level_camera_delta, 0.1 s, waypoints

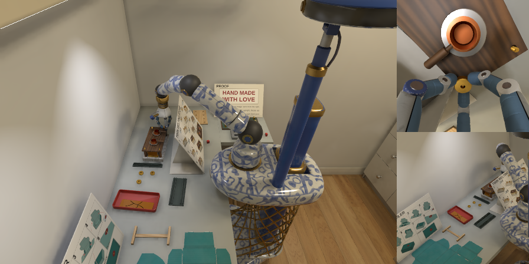R -195 894 1180, 1 100 -1, -32 1 95, 20, tips 0 -18 147, 17 7 146, -14 10 147. Base. Camera 993, 1 62 78, 100 -1 0

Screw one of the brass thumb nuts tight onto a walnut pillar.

R499500500500553500485t500507497i488498495m509493495 B500500500
